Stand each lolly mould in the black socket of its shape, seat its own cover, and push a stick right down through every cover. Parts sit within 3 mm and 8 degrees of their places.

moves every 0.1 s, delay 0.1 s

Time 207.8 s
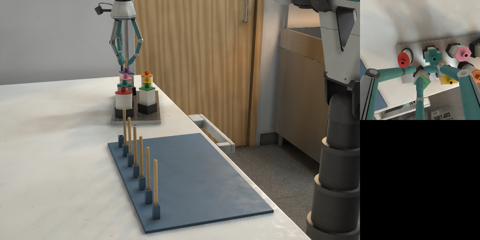C520 R454589645499600500555500584019t500484700i514508700m486508700e535525686

R509498424e474498474
R509498424
R510498425
R510498425
R510498425
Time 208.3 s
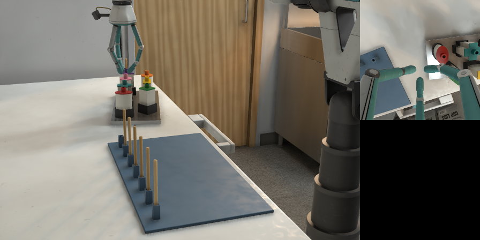C520 R456589616499600500555500584019t500484700i514508700m486508700e525525676

R509498424
R509499424
R509499424
R510499425
R510501426500500500500
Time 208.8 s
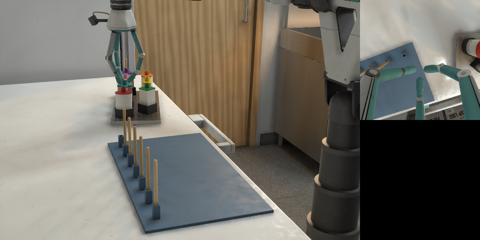C520 R460589583500600500555500584019t500484700i514508700m486508700e511526655

R510505429
R509509434
R507514449
R505516466
R503512482
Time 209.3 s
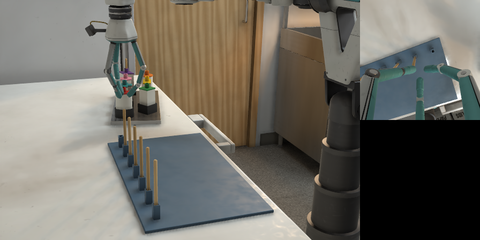C520 R462593561500600500554500584019t500484700i514508700m486508700e505527639

hold
R502502497
R502500499
hold
hold
hold
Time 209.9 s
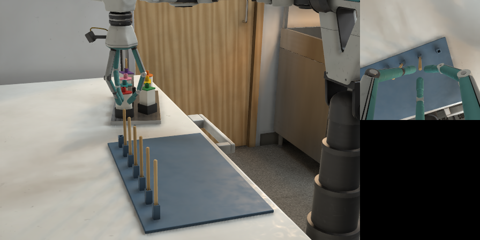C520 R462595558500600500555500584019t500484700i514508700m486508700e505529636

hold
R502505499
R502511499
R502519499
R502523499
R502522499
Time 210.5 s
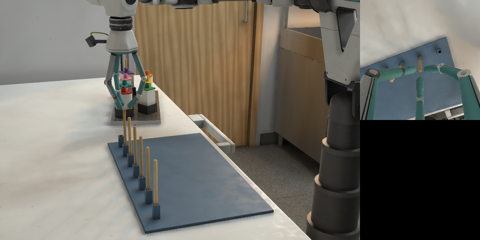C520 R462600558500600500555500584019t500484700i514508700m486508700e505531636

R502518500
R502512500
hold
hold
Rt500503500i497499500m503499500
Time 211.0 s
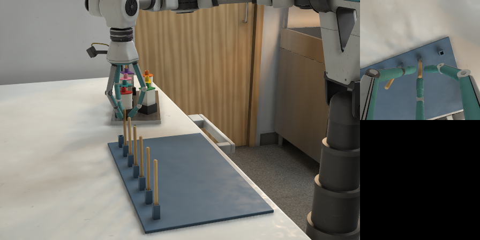C520 R463605558500600500555500584019t500484700i514508700m486508700e505533637

R501499499t500505500i495497500m504497500
Rt500505500m504497500
Rt500505500i496497500m504497500
Rt500505500i496497500m505498500
Rt500505500i495497500m505498500
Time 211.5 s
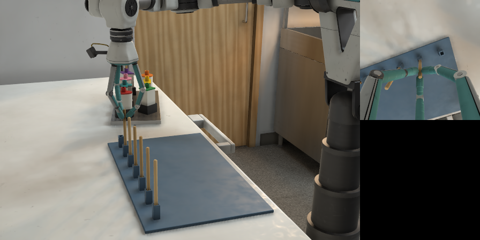C520 R462606558500600500555500584006t500491700i508505700m491505700e505533636

Rt500502499i497498499m503498499
Rm503498498
R502497499
R502489499i497499498
R502478500e499488500
R501467501
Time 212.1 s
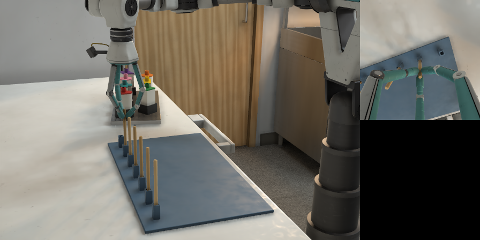C520 R463604558500600500554500584005t500491700i508504700m492504700e505532636

R502459506
R503459520
R503461537
R504468553
R504474563
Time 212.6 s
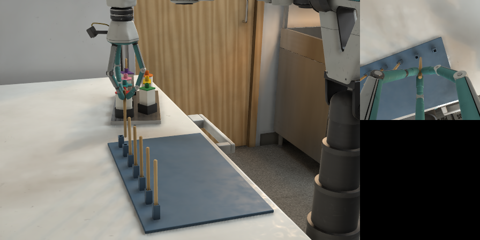C520 R463590565499600500554500584005t500491700i508505699m492504700e507525645

R505481569
R505485571
R505487571
R505487571
R505487571
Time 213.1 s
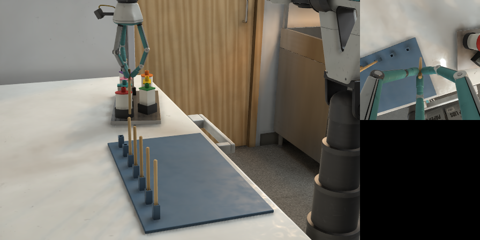C520 R464584589499600499554501584005t500491700i508505699m492504700e515524662

R505487572
R505488572
R505488572
R505488572
R505487572
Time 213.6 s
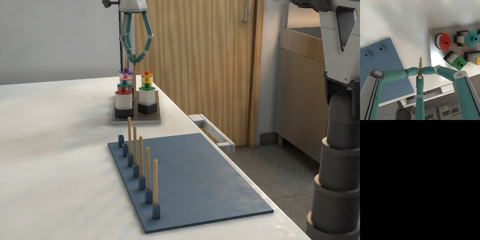C520 R465579618499600499554501584005t500491700i508505699m492504700e528523679

R505487572
R505487572
R505487572
R505488571i498498499
R506488571
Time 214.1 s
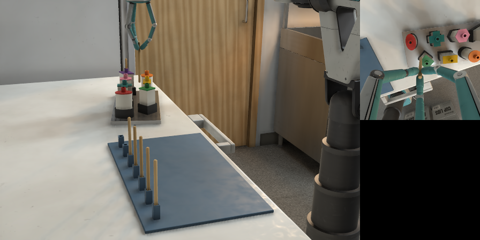C520 R467575649500600499555501584005t500491700i508505699m492504700e544523693

R506488571
R505488572
R505490572
R505496569
R505503563501500500500
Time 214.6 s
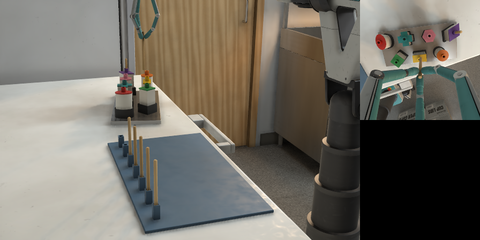C520 R468571675500600499554501584005t500491700i508504699m492504700e551522698

R504510547
R503514530
R503511515
R502506506
hold
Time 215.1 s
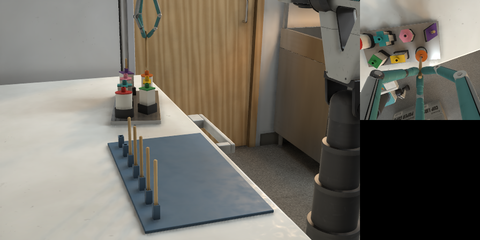C520 R469575693500600500554500584005t500491700i508504699m492504700e556522700

hold
R502499499
hold
hold
R502500497
R503502496
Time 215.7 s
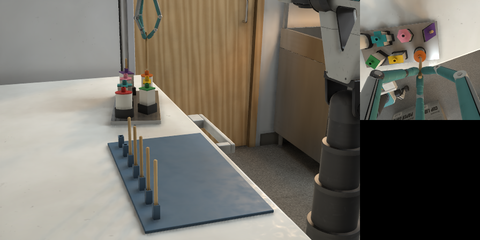C520 R469575694500600500554500584005t500491700i508504699m492504700e557522700

R503504496
R502505497
R502506498
R501506499
R501505499
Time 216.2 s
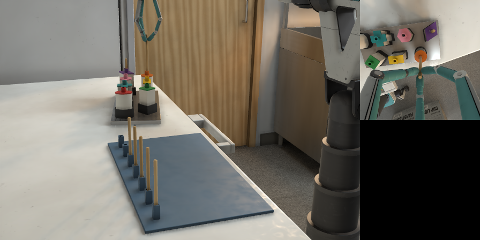C520 R469578693500600500554500584005t500491700i508504699m492504700e557523701

R502502499
hold
hold
hold
R501509501499500500500
R500521502498500499500
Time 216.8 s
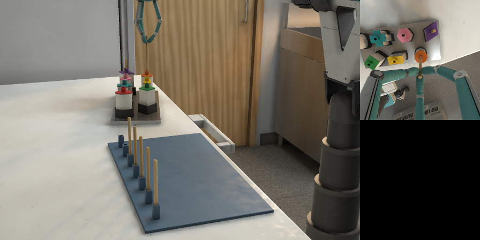C520 R469579693500600500554500584005t500491700i508504699m492504700e557523701

R500534502
R501543501
R501547500
R502546500
R502538500
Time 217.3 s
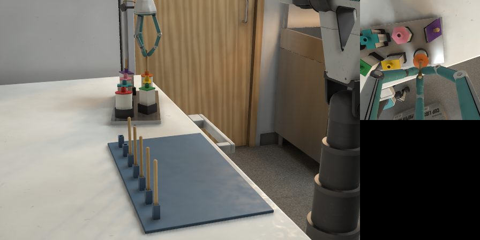C520 R469594694501600499554501584005t500491700i508504699m492504700e558524701

R502528499
R502516499
hold
hold
hold
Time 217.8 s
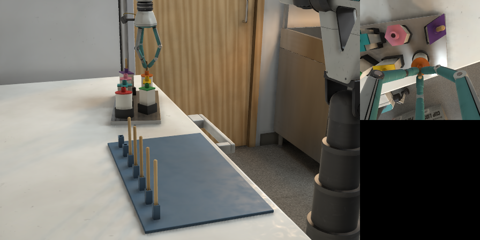C520 R469603694501600498554501584005t500491699i508504699m492504699e558525701

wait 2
Ri498500499m502498499
Rt500501500i499500500m501499500
Rt500499500i501500500m499500500
Rt500498500i501500500m499501500
Rt500498500i502501500m498501500
Rt500497500i502501500m498502500
Rt500495500i504503500m495503500
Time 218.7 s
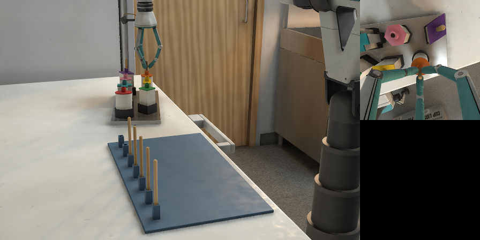C520 R469603694501600498554501584010t500489700i510505699m490506700e558525701

hold
hold
Rt500499500
R501496499
R501486499
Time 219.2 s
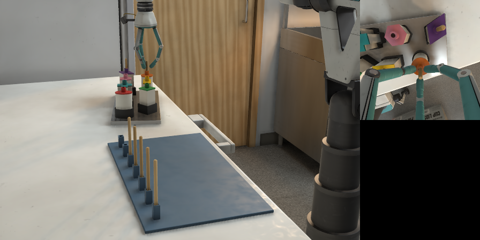C520 R469603694501600498554501584019t500484700i513508699m486508700e558525701

R501476498
R502467491
R502465480
R502469461
R501477443
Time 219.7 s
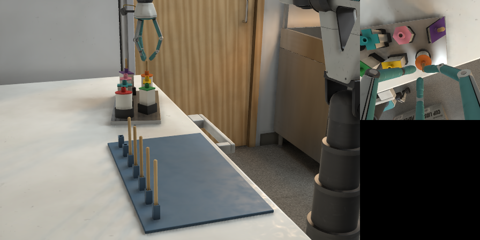C520 R469594690501600498555501584019t500484700i513508699m486508700e558524701

R501486430
R501492423
R501496422
R501497421
R501498421
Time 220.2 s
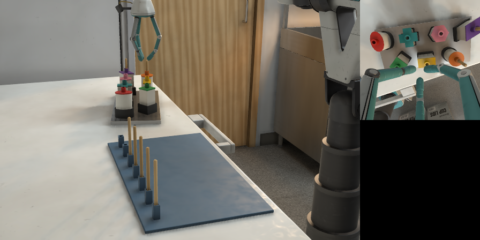C520 R469590664501600499554501584019t500484700i513508699m486508700e552525698

R502498421
R502498421500500500500e467504477
R502498421e465504473
R501498421e464504470
R501498421e463503467
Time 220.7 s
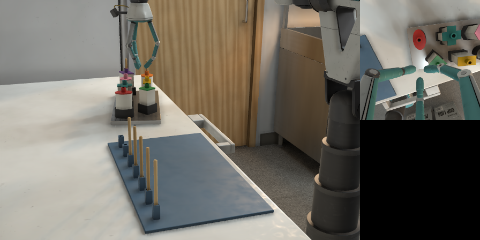C520 R468589633501600499554500584019t500484700i513508699m486508700e539527689

R502499421e462505462
R502498422e463504460
R502498422
R501498422500500501500
R501498421
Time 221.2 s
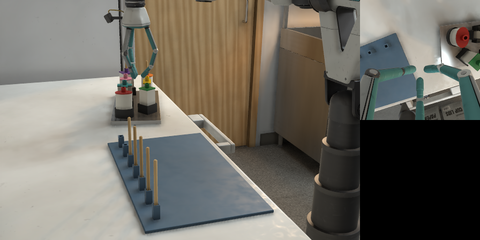C520 R468589602501600499554500584019t500484700i513508699m486508700e523528674

R501498421
R502498421
R502498422
R502499422
R501501422
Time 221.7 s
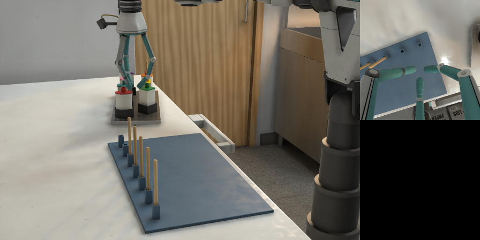C520 R468589568501600499554500584019t500484700i513508699m486508700e508530647

R501504424500500501500
R502509430
R502513446
R502516464
R502513481
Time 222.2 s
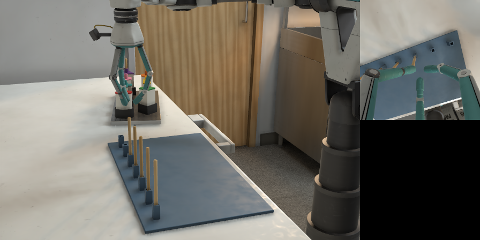C520 R467593544500600500554500584019t500484700i513508699m486508700e503531625

R502507492500500500500
hold
hold
hold
R502506499
R502512499500500501500
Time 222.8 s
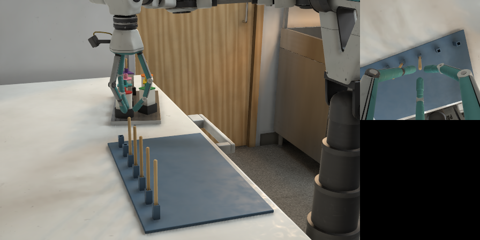C520 R468595542500600500554500584019t500484700i513508699m486508700e503532623

R502520499
R501523499
R501522499
R501519499
R502512499
